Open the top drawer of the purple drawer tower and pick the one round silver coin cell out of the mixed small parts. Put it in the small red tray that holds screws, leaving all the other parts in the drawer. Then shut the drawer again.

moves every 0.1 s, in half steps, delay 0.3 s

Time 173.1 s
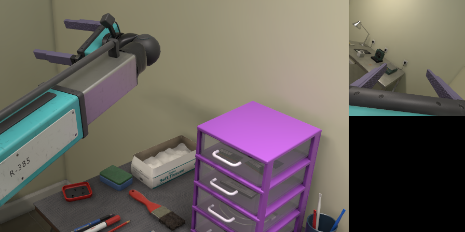C528 R423603550410507543539469587128e475601497

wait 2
R500498500
Re500500500
hold
Re500502500
hold
Re501504502
Re500502500
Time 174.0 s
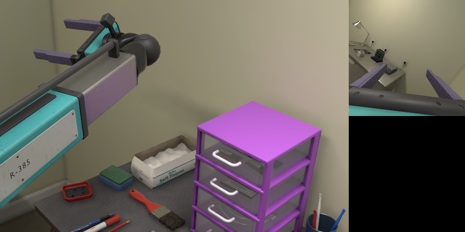C528 R423603550410507543539469587128e475601497

Re500504500
Re501504502
R500498500e500504500
Re500504500
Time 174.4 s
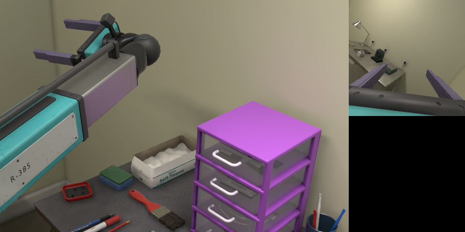C528 R423603550410507543539469587128e475601497

Re500504500
Re500502500
Re500506500
Re498508501
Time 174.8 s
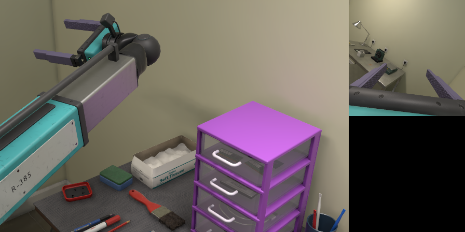C528 R423603550410507543539469587128e475602497

Re498506501
Re498506501
Re500506500
Re501508502
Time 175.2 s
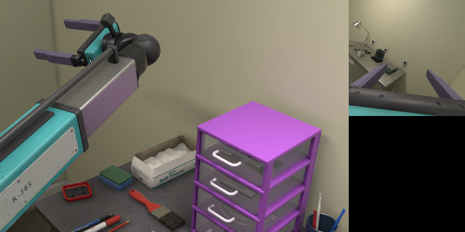C528 R423603550410507543539469587128e475603498

Re501508502
R500498500e498506501
Re498506501
Re498506501
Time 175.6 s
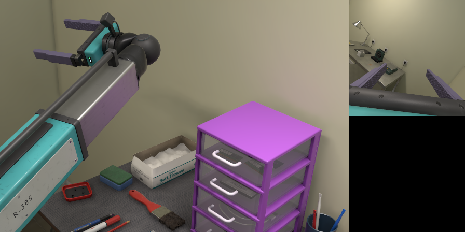C528 R423603550410507543539469587128e475604498

Re503508501
Re501508502
Re500506500
Re501508502
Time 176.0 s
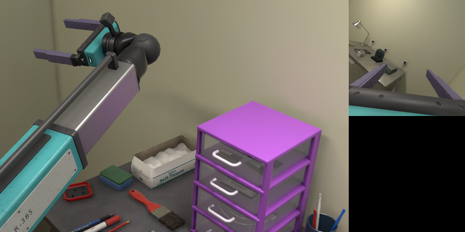C528 R423603550410507543539469587128e476605498

Re500506500
Re501508502
Re501508502
Re501508502
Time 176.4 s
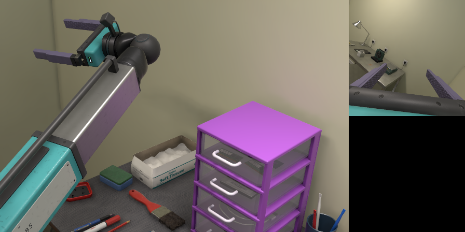C528 R423603550410507543539469587128e476606499

Re501508502
Re500506500
Re500506500
Re503506501
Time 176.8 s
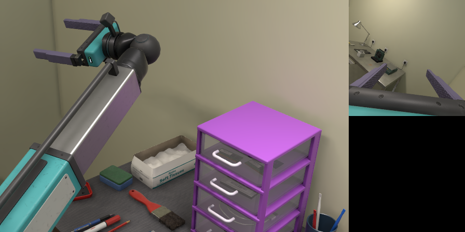C528 R423603550410507543539469587128e476608499

R500500500e500506500
Re501508502
Re501508502
Re501504502
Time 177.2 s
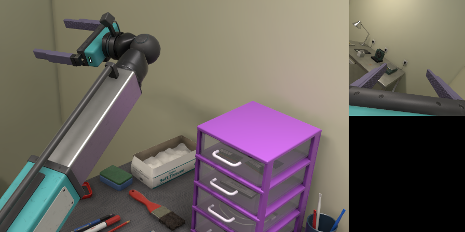C528 R423603550410507543539469587128e476609499

Re500504500
hold
Re500506500
R500500500
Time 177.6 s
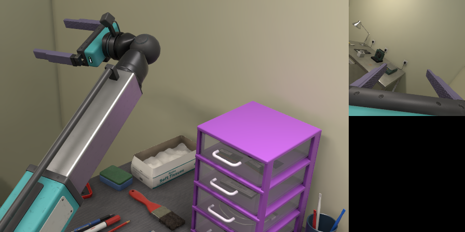C528 R423603550410507543539469587128e476609500

Re500504500
Re500502500
hold
R500502500
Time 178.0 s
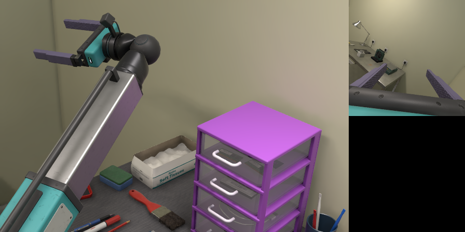C528 R423603550410507543539469587128e476610500

hold
hold
hold
hold
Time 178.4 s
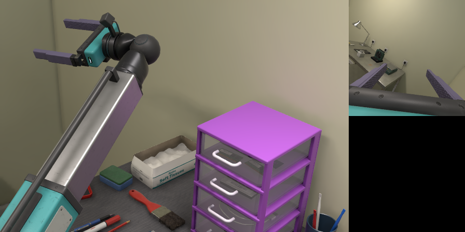C528 R423603550410507543539469587128e476610500

R514506492506502494460
R528512480510504486460
R540516473513510480460
R545518470512514474500
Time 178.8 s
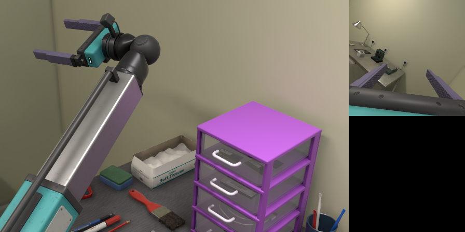C528 R424604550410507543539468586128e476610500

R548520468508518471460
R550520467504520469460
R551522468501522468460
R551522468500522469460
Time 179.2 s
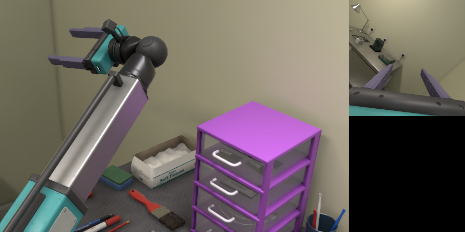C528 R432607544416517551539454580088e480608491

R554524466501524471464
R558526464499524472500
R562528459497526473500
R565528457497528473500
